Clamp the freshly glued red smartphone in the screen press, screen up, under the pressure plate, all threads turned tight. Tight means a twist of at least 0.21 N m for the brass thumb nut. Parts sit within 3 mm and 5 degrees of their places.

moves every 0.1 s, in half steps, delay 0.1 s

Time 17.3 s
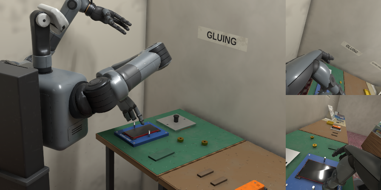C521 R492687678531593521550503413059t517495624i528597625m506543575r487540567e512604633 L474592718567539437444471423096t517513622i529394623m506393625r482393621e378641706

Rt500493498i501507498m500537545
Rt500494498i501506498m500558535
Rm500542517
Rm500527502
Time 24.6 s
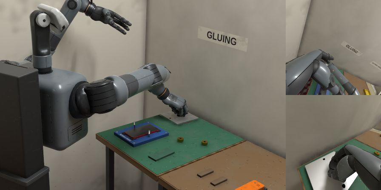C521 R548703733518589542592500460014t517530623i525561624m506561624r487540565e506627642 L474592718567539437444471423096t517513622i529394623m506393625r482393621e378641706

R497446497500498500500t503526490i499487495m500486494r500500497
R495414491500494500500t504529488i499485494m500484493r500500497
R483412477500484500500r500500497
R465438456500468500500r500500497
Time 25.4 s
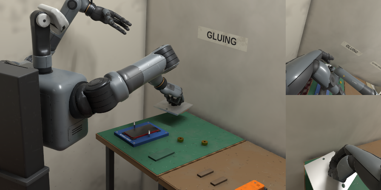C521 R537684722504589545600500492013t517530623i525560624m506560624r487541558e520603624 L474592718567538437444471423096t517513622i529394623m506393625r482393621e378641706

R444498437498438501500r500501499
R447498440498438501500
R448498442500438503500
R448498442500438503500e518490425
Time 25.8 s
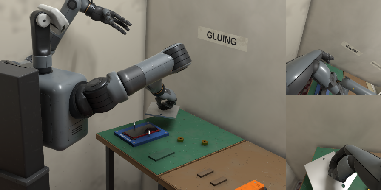C521 R525684709484589542593500537013t517530623i525560624m506560624r487542557e528597605 L474592718567538437444471423096t517513622i529394623m506393625r482393621e378641706

R448496442500438500500e510488431
R447496443500442500500e508498438
R444498443500444503500e511514438
R446504446500448503500e515530440
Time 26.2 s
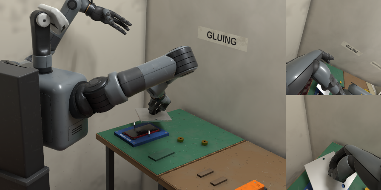C521 R513684695467589530567500574013t517530623i525560624m506560624r487542557e532596589 L474592718567539437444471423096t517513622i529394623m506393625r482393621e378641706

R450514448501454502500e516546447
R464520460503466500500e512540464
R483522480503480500500e507526486
R495516494500490500500e504518499
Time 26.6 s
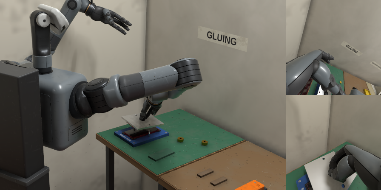C521 R502687684459589518539500592013t517530623i525560624m506560624r487542557e534602579 L474592718567539437444471423096t517513622i529394623m506393625r482393621e378641706

R500508500
hold
hold
hold
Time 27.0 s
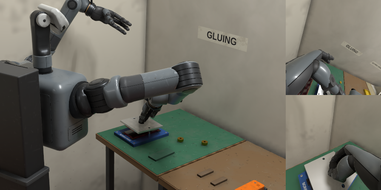C521 R502690683458589516535500594013t517530623i525560624m506560624r487542557e535605578 L474592718567539437444471423096t517513622i529394623m506393625r482393621e378641706

hold
R499498498
R496498498i499486495m500484491r500501500
hold
hold
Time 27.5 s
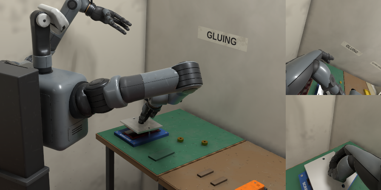C521 R501690683458589516535500594013t517530623i525560624m506560624r486543557e535604579 L474592718567539437444471423096t517513622i529394623m506393625r482393621e378641706

hold
R498496501499500496500
R500496503501500492500
R500496503501500492500e498494507
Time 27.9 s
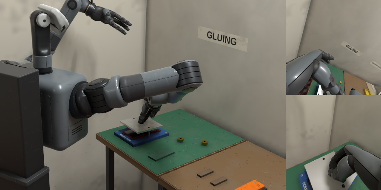C521 R501690683460590516535499594013t517530623i525560624m506560624r486543557e535604579 L474592718567539437444471423096t517513622i529394623m506393625r482393621e378641706

R500496500500500494500
R502500499
R502506499
R499512498499500498500
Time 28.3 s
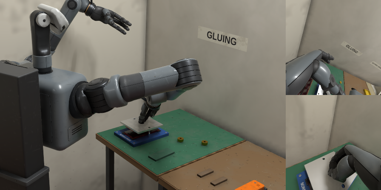C521 R501690684463591516535498594013t517530623i525560624m506560624r486543557e535603580 L474592718567539437444471423096t517513622i529394623m506393625r482393621e378641706

R499516498
R499518498
R499518498
R500514500
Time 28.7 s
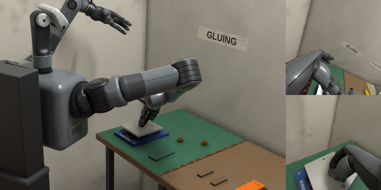C521 R501694684463592515535498594013t517530623i525560624m506560624r486543557e535603583 L474592718567539437444471423096t517513622i529394623m506393625r482393621e378641706

R500508500
hold
hold
hold
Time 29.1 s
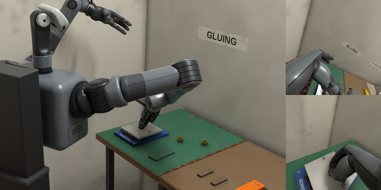C521 R501696684463592516535498594013t517530623i525560624m506560624r486543557e535604584 L474592718567539437444471423096t517513622i529394623m506393625r482393621e378641706

R499500498t503522492i499489496m500487493
Rt501508498i500496499m500495498
Rt500499500i500501500m500501500
Rt500499500i500501500
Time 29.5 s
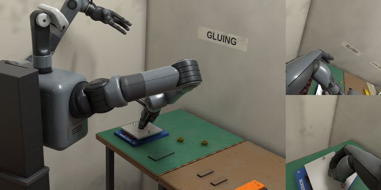C521 R501696684463592516535498594015t517529623i525561624m506560624r486543557e535604584 L474592718567539437444471423096t517513622i529394623m506393625r482393621e378641706

Rt500499500i500502500m500502500
Rt500498500i500502500m500502500
Rt500495500i501506500m500507500r500499501
Rt500490500i501511500m500513500r500499505
R500500500i501511500r500499505
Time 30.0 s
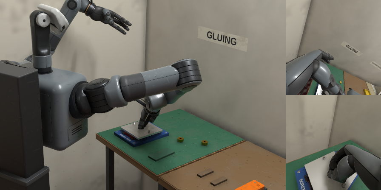C521 R501696684463592516535498594022t517526623i525564624m506565624r486543557e535604584 L474592718567539437444471423096t517513622i529394623m506393625r482393621e378641706

Ri501508500r500499505
Rr500499505
Rr500499504
R500498500r500499503
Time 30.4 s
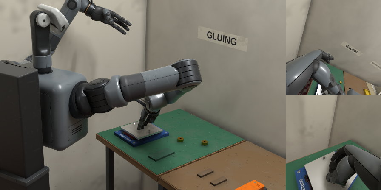C521 R501696684463592516535498594042t517518623i526576624m506576624r487541563e535604584 L474592718567539437444471423096t517513622i529394623m506393625r482393621e378641706

R500486500
R502470499
R515450496499500496500
R531436490497500490500
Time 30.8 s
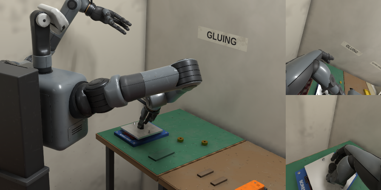C521 R502693684463592516535498594042t517517623i526576624m506576624r487540566e535603582 L474592718567539437444471423096t517513622i529394623m506393625r482393621e378641706

R560454481493502482500
R589482472489502478500
R602498469487502475500
R603502468487502472500
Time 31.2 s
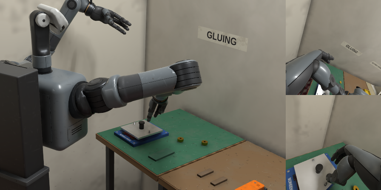C521 R515684679475596511536498593042t517517623i526576624m506576624r487540566e534602572 L473592718567538437444471423096t517513622i529394623m506393625r482393621e378641706

R602504466488502473500
R596512468489504475500e495494488
R572536476492502481500e501498507
R544556487494500487500
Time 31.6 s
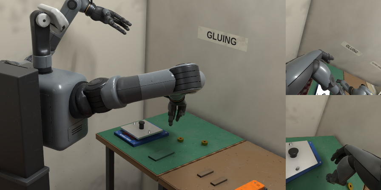C521 R538686672494600503538500593042t517517623i526576624m506576624r487540566e533602567 L474592718567539437444471423096t517513622i529394623m506393625r482393621e378641706

R520556493
R507536499
R500516500
hold
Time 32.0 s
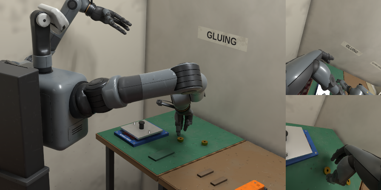C521 R544696670500600500538500593042t517517623i526576624m506576624r487540566e534603571 L474592718567539437444471423096t517513622i529394623m506393625r482393621e378641706

hold
hold
hold
hold
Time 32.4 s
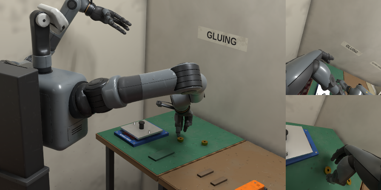C521 R544697670500600500538500593042t517517623i526576624m506576624r487540566e534603572 L474592718567539437444471422096t517513622i529394623m506393625r482393621e378641706

hold
R503500500
R503500500
hold
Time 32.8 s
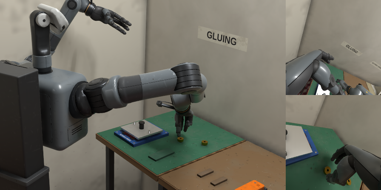C521 R544697670500600500538500593042t517517623i526576624m506576624r487540566e534604572 L474592718567539437444471422096t517513622i529394623m506393625r482393621e378641706

hold
R499510498
R499522498
R500532500
R501534502
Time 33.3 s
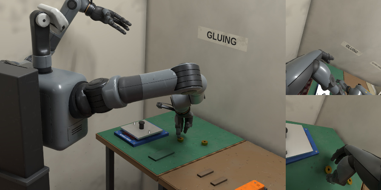C521 R544699670500600500538500593042t517517623i526576624m506576624r487540566e534604573 L474592718567539437444471422096t517513622i529394623m506393625r482393621e378641706

R500528500
R500518500
hold
R499502498
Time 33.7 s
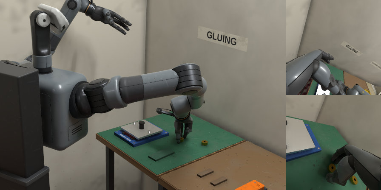C521 R544705670500600500538500593042t517517623i526576624m506576624r487540566e535606576 L474592718567539437444471422096t517513622i529394623m506393625r482393621e378641706

hold
hold
Rt500502500i500498500m500497500
Rt500505500i500496500m500495500
Ri500496500
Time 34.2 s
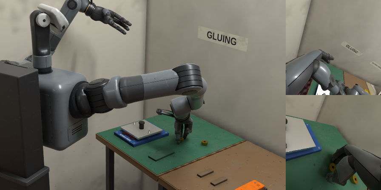C521 R544706670500600500538500593042t517518623i526576624m506575624r487540566e535606576 L474592718567539437444471422096t517513622i529394623m506393625r482393621e378641706

Rt500504500i500496500m500495500
Rt500503500i500496500m500495500
Rt500503500i500496500m500495500
Rt500503500i500496500m500495500
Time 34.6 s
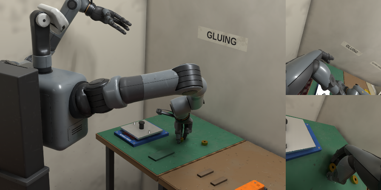C521 R544706670500600500538500593031t517523623i526570624m506569624r487540566e535606576 L474592718567539437444471423096t517513622i529394623m506393625r482393621e378641706

Rt500503500i500496500m500495500
Rt500504500i500496500m500495500
Rt500504500i500496500m500495500
Rt500499500i500496500m500500499
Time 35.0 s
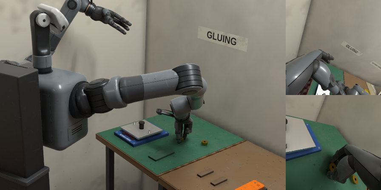C521 R544706670500600500538500593023t517525623i525566624m506563625r487540566e535606576 L474592718567539437444471423096t517513622i529394623m506393625r482393621e378641706

Rt500505499i500498500m500498499
Rt501515496i500495498m500493497r500500498
Rt502524493i499491497m500489496r500500497
R500498500t502518495i499492498m500491497
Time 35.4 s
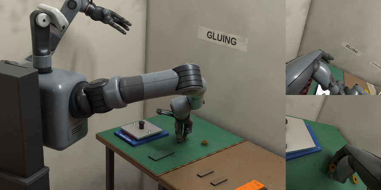C521 R544706670500600500538500593020t517526623i525564625m506562624r487540566e535606576 L474592718567539437444471423096t517513622i529394623m506393625r482393621e378641706

R500486500i499491497r500500497
R498468501m500491496r500500497
R498438501t502517495
R493414504t502519495m500490496r500500497
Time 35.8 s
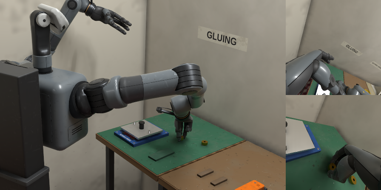C521 R544702670500600500538500593019t517528623i525564624m506561625r487540562e535605574 L474592718567539437444471423096t517513622i529394623m506393625r482393621e378641706

R463418518500490500500t502521494i499490497
R429436534500480500500t503524492i499488496m500488495r500501497e495480510
R407464547500472500500t503525491e498480538
R396488554498468501500
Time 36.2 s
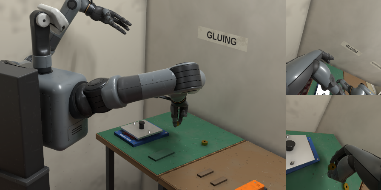C521 R536686674500600500531499595018t517528623i525564624m506561625r487540559e533601570 L474592717567539437444472423096t517513622i529394623m506393625r482393621e378640706

R392502552498466501500r500501499
R394502551500466500500
R394500551500468500500e494492576
R395502549501470502500e489494580
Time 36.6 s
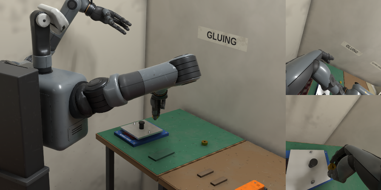C521 R513685685500600499506501600018t517529623i525564624m506561625r487542557e533599584 L474592718567539437444471422096t517513622i529394623m506393625r482393621e378641706

R414518541501476502500
R438536529500484500500
R468536514500492500500
R488526505
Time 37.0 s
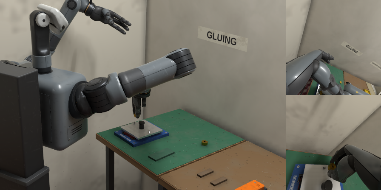C521 R494689694500600499488501599018t517529623i525564624m506561625r487542557e531600600 L473592718567538437444471422096t517513622i529394623m506393625r482393621e378641706

R500514500
R502504499503500500500
hold
hold
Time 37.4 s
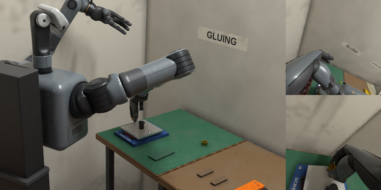C521 R493693695500600500487500599018t517529623i525564624m506561625r487542557e531601602 L474592718567539437444471422096t517513622i529394623m506393625r482393621e378641706

hold
R499500498
R499504498
R499506498
R500510500
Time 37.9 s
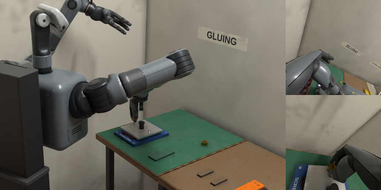C521 R493693695500600500487500599018t517529623i525564624m506561625r487542557e531601602 L474592718567539437444471423096t517513622i529394623m506393625r482393621e378641706

R500512500
R500510500
R499508498500504500500
R499504498500520500500
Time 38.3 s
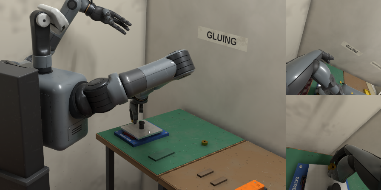C521 R493695695500600500487500599018t517529623i525564624m506561625r487542557e531602603 L474592718567539437444471423096t517513622i529394623m506393625r482393621e378641706

R499500498500540500500
R499500498499556498500
R499500498499564498500
R500500500500566497500
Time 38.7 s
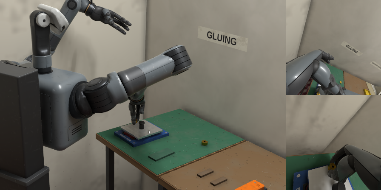C521 R493696695500600500520500598018t517529623i525564624m506561625r487542557e529599607 L474592718567539437444471423096t517513622i529394623m506393625r482393621e378641706

R500500500500568497500e478498545
R502500499500568500500
R500500500500564500500
R500498500499560498500
